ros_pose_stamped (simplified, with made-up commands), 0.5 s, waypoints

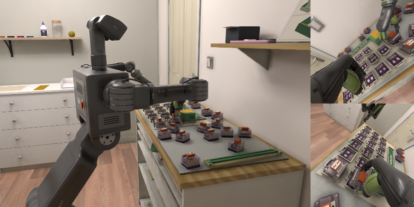R 478 122 920, -13 -8 -99, 23 97 -11, 53, tips 15 13 124, 23 81 125, 7 81 126, -10 43 56, -22 42 51. L 422 357 1000, 0 0 -100, -94 35 0, 0, tips 21 -44 81, 17 -48 125, 6 -44 74, -10 -40 66, -23 -39 60. Base. Camera -258 -1013 1339, 46 85 -24, 88 -48 -1
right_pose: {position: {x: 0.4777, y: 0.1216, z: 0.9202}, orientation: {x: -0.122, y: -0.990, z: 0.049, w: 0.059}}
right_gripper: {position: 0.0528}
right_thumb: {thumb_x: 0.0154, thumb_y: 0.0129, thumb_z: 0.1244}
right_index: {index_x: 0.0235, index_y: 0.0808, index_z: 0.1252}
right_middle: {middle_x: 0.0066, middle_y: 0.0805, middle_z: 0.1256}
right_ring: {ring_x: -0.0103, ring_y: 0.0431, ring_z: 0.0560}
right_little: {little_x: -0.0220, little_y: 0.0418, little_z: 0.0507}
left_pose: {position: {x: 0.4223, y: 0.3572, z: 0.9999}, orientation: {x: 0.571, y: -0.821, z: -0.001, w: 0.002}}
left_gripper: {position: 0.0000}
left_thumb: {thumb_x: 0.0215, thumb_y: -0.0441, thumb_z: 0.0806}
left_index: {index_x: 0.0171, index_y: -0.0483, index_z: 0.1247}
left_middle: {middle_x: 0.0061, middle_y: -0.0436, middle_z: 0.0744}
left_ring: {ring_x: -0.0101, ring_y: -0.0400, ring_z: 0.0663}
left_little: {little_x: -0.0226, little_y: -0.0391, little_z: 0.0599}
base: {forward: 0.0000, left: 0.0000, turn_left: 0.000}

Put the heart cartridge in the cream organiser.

right_pose: {position: {x: 0.4715, y: 0.1185, z: 0.9087}, orientation: {x: -0.125, y: -0.992, z: 0.004, w: -0.001}}
right_gripper: {position: 0.0379}
right_thumb: {thumb_x: 0.0164, thumb_y: 0.0330, thumb_z: 0.1214}
right_index: {index_x: 0.0226, index_y: 0.0709, index_z: 0.1242}
right_middle: {middle_x: 0.0064, middle_y: 0.0695, middle_z: 0.1235}
right_ring: {ring_x: -0.0104, ring_y: 0.0434, ring_z: 0.0559}
right_little: {little_x: -0.0215, little_y: 0.0415, little_z: 0.0509}
left_pose: {position: {x: 0.4219, y: 0.3568, z: 1.0001}, orientation: {x: 0.571, y: -0.821, z: -0.001, w: 0.002}}
left_thumb: {thumb_x: 0.0219, thumb_y: -0.0447, thumb_z: 0.0805}
left_index: {index_x: 0.0170, index_y: -0.0480, index_z: 0.1249}
left_middle: {middle_x: 0.0061, middle_y: -0.0436, middle_z: 0.0743}
left_ring: {ring_x: -0.0099, ring_y: -0.0407, ring_z: 0.0667}
left_little: {little_x: -0.0226, little_y: -0.0392, little_z: 0.0599}
base: {forward: -0.0002, left: 0.0000, turn_left: 0.000}
